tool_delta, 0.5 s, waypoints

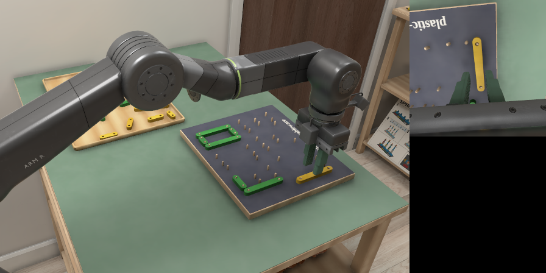R 260 598 724, 0 100 0, 47 0 -88, 24. Base. Camera 654, 2 59 81, 100 -3 0

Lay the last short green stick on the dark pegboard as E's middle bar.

R409332489499500494500 B500500500
